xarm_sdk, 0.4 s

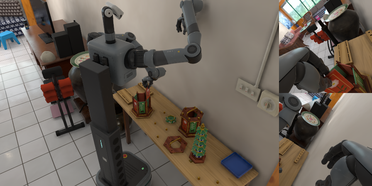R 519 -222 750, 1 -1 -100, 40 92 0, 38, tips 17 20 123, 26 74 125, 6 74 124, -13 40 67. L 359 -31 289, -1 8 -100, 10 -99 -8, 0, tips 17 -39 123, 24 -55 124, 6 -53 124, -14 -43 56. Base. Camera -812 -994 1345, 60 54 -59, 65 -76 -4
right.set_servo_cartesian([519.5, -221.7, 750.4, -179.8, 0.5, 156.3])
right.set_gripper_position(336)
right.move_thumb(17.1, 19.6, 123.2)
right.move_index(26.0, 74.0, 124.5)
right.move_middle(5.6, 74.1, 124.1)
right.move_ring(-13.1, 40.2, 66.7)
left.set_servo_cartesian([358.8, -31.4, 289.2, -175.5, 0.3, 5.7])
left.set_gripper_position(0)
left.move_thumb(17.0, -38.9, 123.4)
left.move_index(24.2, -55.1, 124.5)
left.move_middle(5.6, -53.1, 124.0)
left.move_ring(-13.6, -43.3, 56.2)
base.move(0.0, 0.0, 0.0)

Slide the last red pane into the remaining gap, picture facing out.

right.set_servo_cartesian([519.6, -221.8, 750.3, -179.8, 0.5, 156.3])
right.set_gripper_position(339)
right.move_thumb(17.3, 20.0, 123.2)
right.move_index(26.5, 74.2, 124.5)
right.move_middle(5.6, 73.3, 124.1)
right.move_ring(-13.3, 40.0, 66.2)
left.set_servo_cartesian([359.0, -31.9, 271.0, -175.3, 0.2, 5.4])
left.move_thumb(18.8, -54.4, 118.0)
left.move_index(23.2, -48.1, 121.8)
left.move_middle(5.6, -44.6, 119.6)
left.move_ring(-13.5, -43.4, 56.1)
base.move(-0.1, 0.0, 0.0)
